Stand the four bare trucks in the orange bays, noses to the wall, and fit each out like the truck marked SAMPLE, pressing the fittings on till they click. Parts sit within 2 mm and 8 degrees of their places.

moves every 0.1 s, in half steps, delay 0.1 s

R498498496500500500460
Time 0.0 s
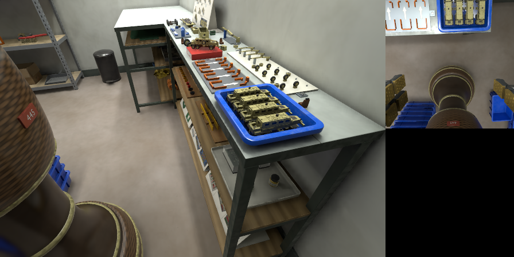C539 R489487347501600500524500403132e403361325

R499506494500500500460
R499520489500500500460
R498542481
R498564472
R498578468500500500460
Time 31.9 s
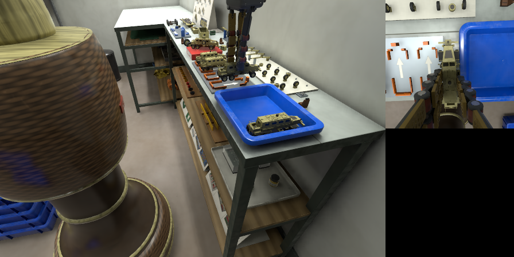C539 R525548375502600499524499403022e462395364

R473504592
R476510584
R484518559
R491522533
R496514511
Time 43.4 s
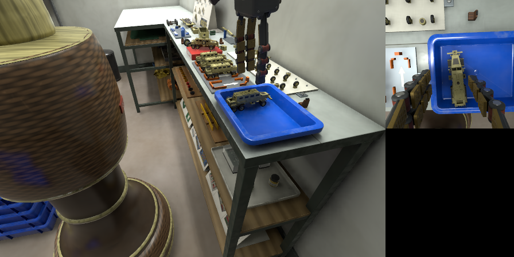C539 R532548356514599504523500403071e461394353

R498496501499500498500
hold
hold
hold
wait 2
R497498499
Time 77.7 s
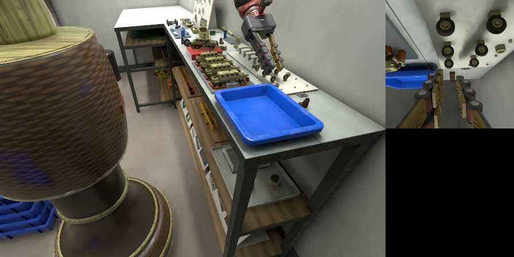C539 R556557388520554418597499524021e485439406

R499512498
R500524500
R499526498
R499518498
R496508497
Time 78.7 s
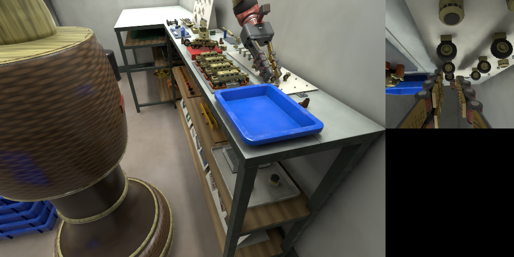C539 R556563388520554418597499524021e486444407

hold
hold
hold
hold
hold
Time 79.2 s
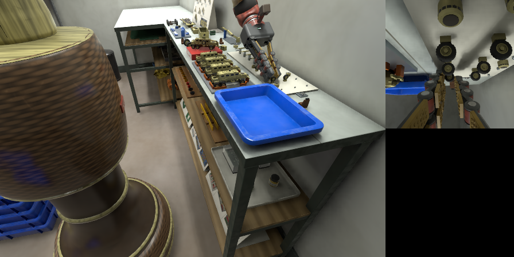C539 R556563388520554418597499524015e486444407

hold
hold
R499484498
R497472499
R486452504
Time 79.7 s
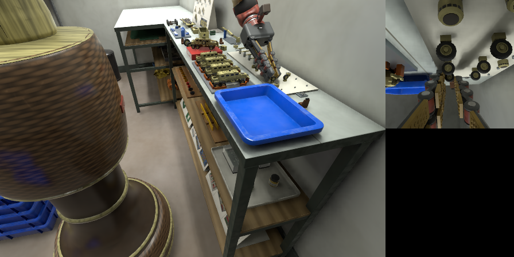C539 R556561388521554418597499524014e485442407

R474442510
R457444521
R442458527
R434474534497502499500
R429486536
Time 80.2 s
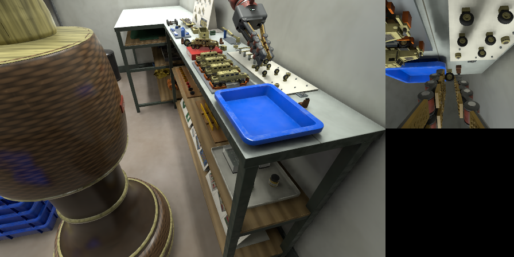C539 R546549393521554418597499524014e476430410

R423494539
R420496540
R419502539
R424510536500502500500
R444518527
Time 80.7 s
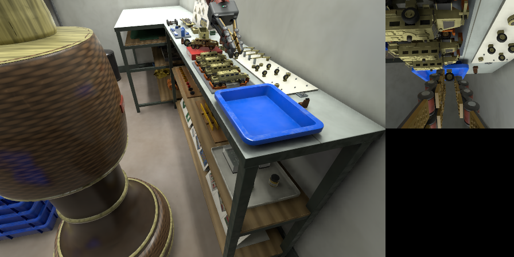C539 R527548404521553418597498524014e467427416

R469522515
R488514503
hold
hold
hold
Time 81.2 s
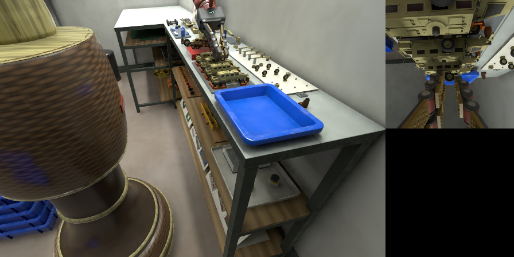C539 R519553408520553418597498523014e464429420

R497516499
R497530499499498498500
R499526498
R499510498
R499500498
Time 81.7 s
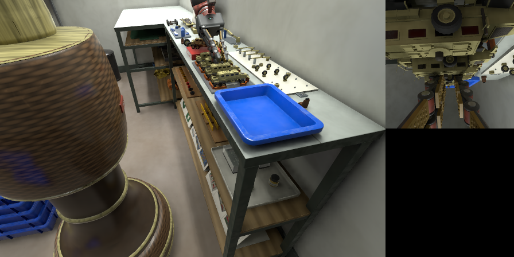C539 R519558408521552417597498524014e465433422

R498500496
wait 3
R499498498500500500510
R499496498500500500506
hold
hold
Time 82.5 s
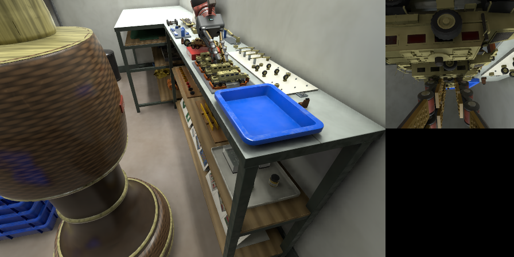C539 R519558408521553418597498524014e465433422

hold
hold
R496496497
R496490495
R495482494500500500489
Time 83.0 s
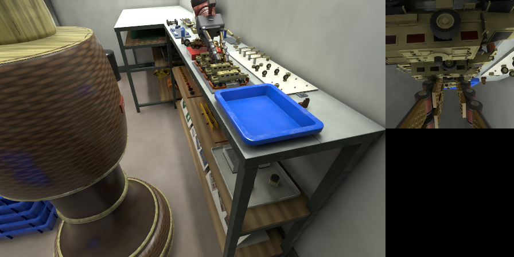C539 R519558408521553418597498524021e465433422

R492484493
R490494494
R491498495
hold
hold
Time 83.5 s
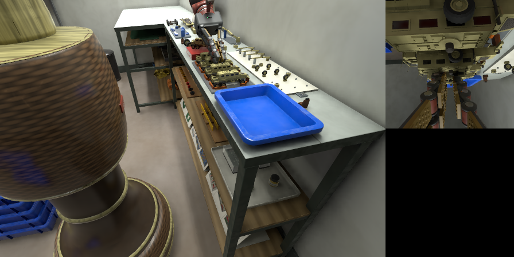C539 R517556407521553418597498524010e464431422

R499496498502500499490
hold
hold
hold
hold
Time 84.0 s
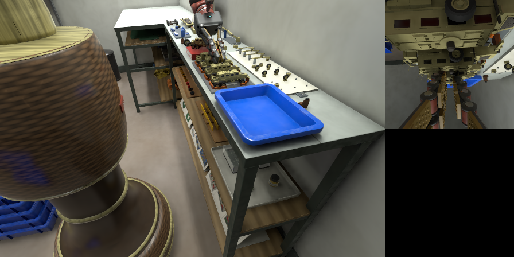C539 R517556407521553418597498524010e464431421

hold
hold
hold
R499498498
R498502496
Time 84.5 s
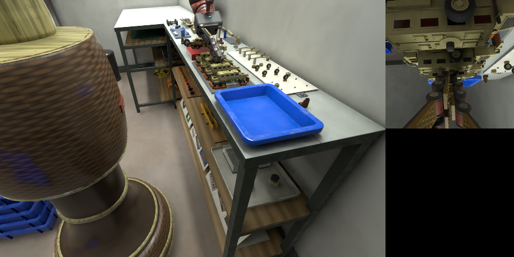C539 R517556407521553418597498524000e464431421

R498508496
R497516495
R497524493500500500500
R497522493
hold
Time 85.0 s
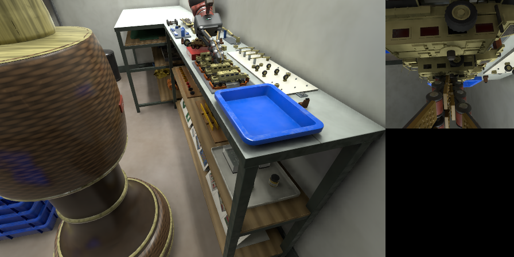C539 R517558407522552417597497524000e465433422

hold
R497496495503500501500
R501474497
R516456492500500500500
R534452484500500500521
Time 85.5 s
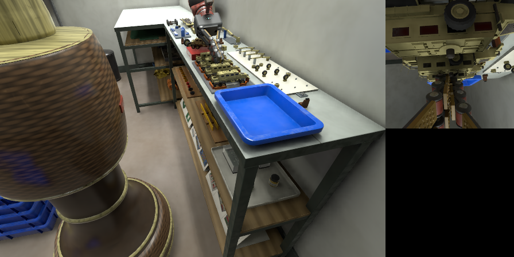C539 R517556407522552417597497524000e464431422

R560468474
R582486468501502502500
R594498464501500502500
R601498465501500502500
R600498464
